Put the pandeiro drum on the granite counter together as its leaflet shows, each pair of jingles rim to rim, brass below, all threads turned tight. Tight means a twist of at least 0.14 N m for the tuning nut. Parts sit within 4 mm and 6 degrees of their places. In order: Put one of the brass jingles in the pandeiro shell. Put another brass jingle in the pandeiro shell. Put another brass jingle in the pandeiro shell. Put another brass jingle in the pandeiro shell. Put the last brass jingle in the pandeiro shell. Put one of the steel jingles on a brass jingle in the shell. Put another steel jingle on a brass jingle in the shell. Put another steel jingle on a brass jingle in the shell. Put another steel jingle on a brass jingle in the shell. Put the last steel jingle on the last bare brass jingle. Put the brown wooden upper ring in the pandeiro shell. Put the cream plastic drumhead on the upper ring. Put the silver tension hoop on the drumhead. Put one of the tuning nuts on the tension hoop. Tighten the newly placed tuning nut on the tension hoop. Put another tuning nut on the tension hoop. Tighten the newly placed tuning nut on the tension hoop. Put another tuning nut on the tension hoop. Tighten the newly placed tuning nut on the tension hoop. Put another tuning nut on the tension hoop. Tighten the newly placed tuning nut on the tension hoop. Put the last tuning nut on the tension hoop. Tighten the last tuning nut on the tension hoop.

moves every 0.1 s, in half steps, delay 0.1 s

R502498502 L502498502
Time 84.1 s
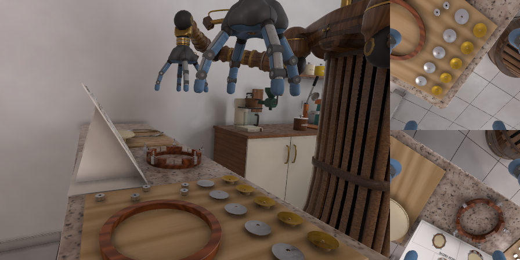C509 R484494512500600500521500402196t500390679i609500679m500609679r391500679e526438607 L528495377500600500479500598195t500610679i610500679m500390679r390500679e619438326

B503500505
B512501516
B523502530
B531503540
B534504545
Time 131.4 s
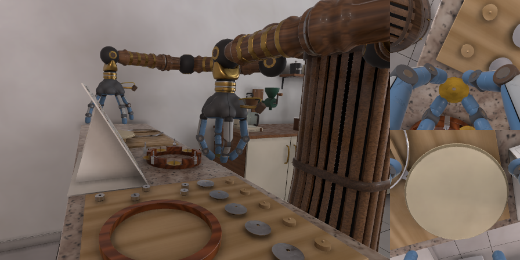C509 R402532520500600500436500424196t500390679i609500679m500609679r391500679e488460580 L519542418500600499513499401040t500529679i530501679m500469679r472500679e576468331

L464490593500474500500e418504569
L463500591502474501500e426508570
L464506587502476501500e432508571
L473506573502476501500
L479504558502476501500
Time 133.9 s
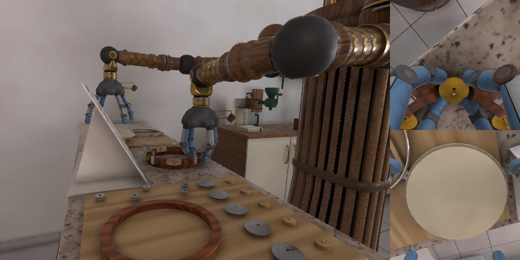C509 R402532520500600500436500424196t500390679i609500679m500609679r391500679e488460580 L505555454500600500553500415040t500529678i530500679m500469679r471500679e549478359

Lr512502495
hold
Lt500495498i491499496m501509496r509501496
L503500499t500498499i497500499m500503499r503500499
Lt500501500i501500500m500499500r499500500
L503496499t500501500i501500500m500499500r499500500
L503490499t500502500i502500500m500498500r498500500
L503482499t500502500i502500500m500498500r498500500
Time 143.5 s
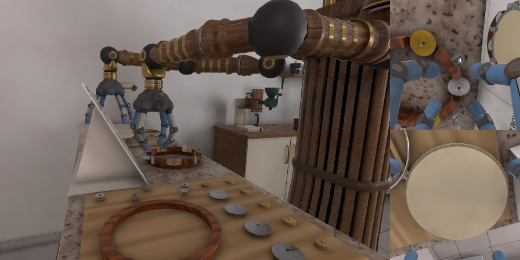C509 R402532520500600500436500423196t500390679i609500679m500609679r391500679e488460580 L466541442499600500463500407071t500545679i545500679m500455679r455500679e542467368

L568492418
L566494419
L566496419e563502431
L566500418e565502435
L566504418e568502438
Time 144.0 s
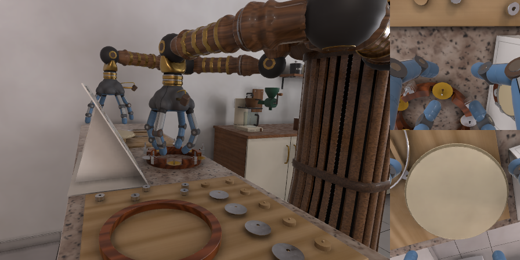C509 R402531520500600500436500424196t500390679i609500679m500609679r391500679e488461580 L484539419499600500463500407072t500546679i546500679m500454679r454500679e559466345

L567508420e571504442
L566510419e573510447
L566516419e576510450
L564520423
L560522428
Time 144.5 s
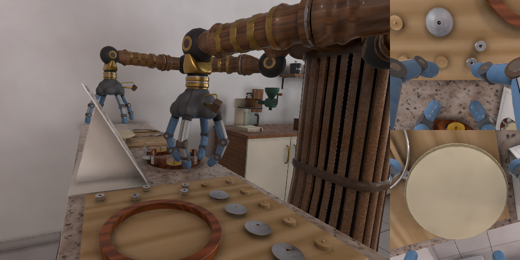C509 R402531520500600500436500423196t500390679i609500679m500609679r391500679e488460580 L502542397499600500463500407072t500546679i546500679m500454679r454500679e581467328

L549518436
L541516450
L530510467e532502488
L520506478e518496493
L509502489
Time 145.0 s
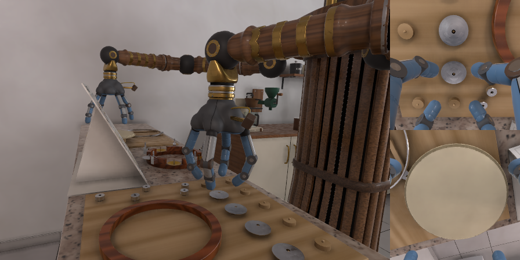C509 R402531520500600500436500424196t500390679i609500679m500609679r391500679e488461580 L515547381500600500463500407072t500546679i546500679m500454679r454500679e599470320

hold
hold
hold
L503510499t500497500i497500500m500504500r503500500
L503522499t500494500i495500500m500506500r505500500
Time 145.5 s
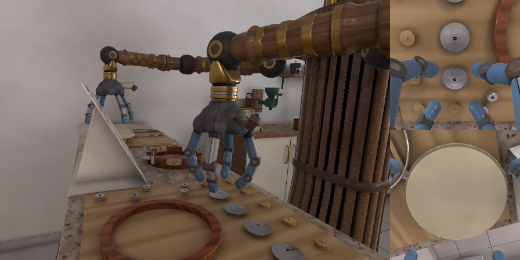C509 R402532520500600500436500423196t500390679i609500679m500609679r391500679e488461580 L515548380500600500463500407072t500546679i546500679m500454679r454500679e600470319

L503528499
L503526499t500495500i495500500m500506500r505500500
L503520499t500495500i495500500m500506500r505500500
L503516499t500495500i495500500m500506500r505500500
Lt500495500i495500500m500506500r505500500
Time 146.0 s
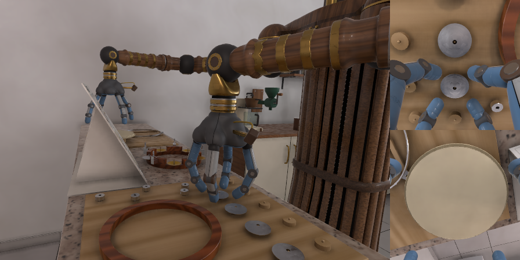C509 R402532520500600500436500423196t500390679i609500679m500609679r391500679e488461580 L515554380500600500463500407057t500538679i540500679m500462679r460500679e600474319

L502502501t500495500i495500500m500506500r505500500
Lt500495500i495500500m500506500r505500500
Lt500495500i495500500m500506500r505500500
L503502499t500494500i495500500m500507499r505500500
L503500497t500499500i495500500m500503499r505500500
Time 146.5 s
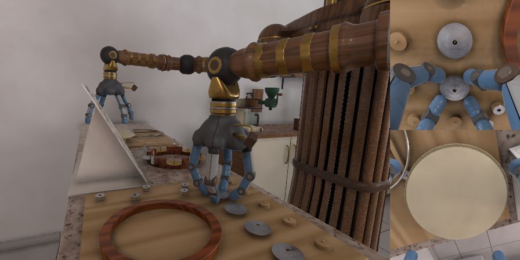C509 R402531520500600500436500424196t500390679i609500679m500609679r391500679e488461580 L516555380500600500463500407043t500531679i532500679m500468680r467500679e600475320

L502494496i499500500r505500500
L502484501t500496498i495500498m500507497r504500498
L498468510499498502500t500491496i491500495m500511495r508500495
L493458521499496502500t500489495i487500493m499515493r512500493e478476506
L480460541500494500500r511500495e453480517
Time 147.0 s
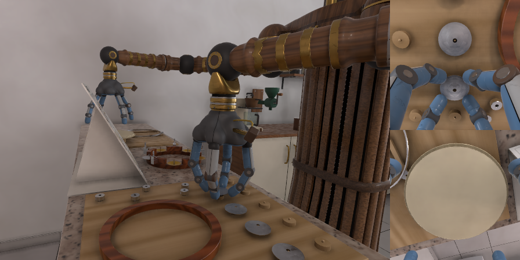C509 R402532520500600500436500423196t500390679i609500679m500609679r391500679e488461580 L515552381500600500463500407040t500529679i531500679m501470680r470500679e600473320

L468464564501494498500i488501495e431488529
L461468579500494500500t500491496m500514494e418486538
L459470585500492500500r511499495
L458474586500492500500
L458480586500494500500e418498554
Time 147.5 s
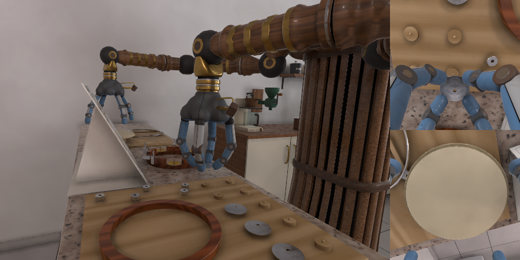C509 R401532520500600500436500424196t500390679i609500679m500609679r391500679e488461580 L506542398500600500470500405039t500529679i530500678m500470679r470500678e582468327

L460486587500494500500e421496557
L458490586502492501500e423496562
L457494588501492503500e429504563
L457496588501494503500e432502566
L457498588501494503500
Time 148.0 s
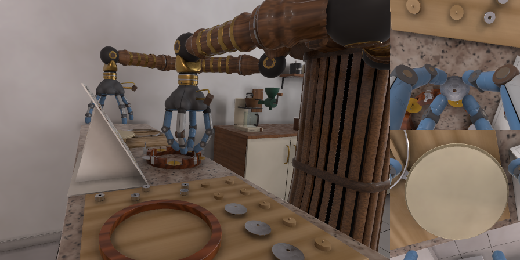C509 R402532520500600500436500424196t500390679i609500679m500609679r391500679e488461580 L493539423500600500477500403039t500529679i530500678m501470679r471500678e561467344

L457498588499494502500
L458500586500494500500e442506577
L458500586502492501500e445504581
L458500586501492503500e448500584
L458500586501494503500e454506585
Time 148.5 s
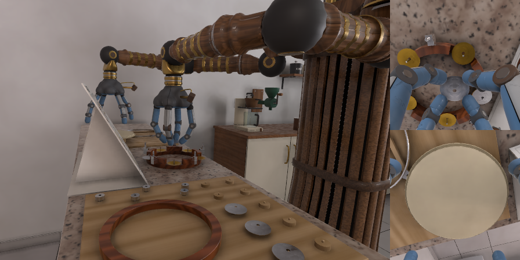C509 R401531520500600500436500424196t500390679i609500679m500609679r391500679e488460580 L480539448501600500483500401039t500529679i530500678m501470679r471500678e543467365

L458498586501494503500e456504590
L462502582501492503500e462502588
L468502569501492503500
L473498552501494503500
L483500534501494503500
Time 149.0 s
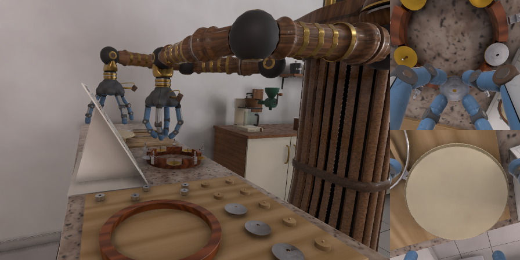C509 R401532520500600500436500424196t500390679i609500679m500609679r391500679e488461580 L469539472501600500490500400039t500529679i530500678m501470679r471500678e532467389

L490500522
L497498512501498503500
hold
hold
hold
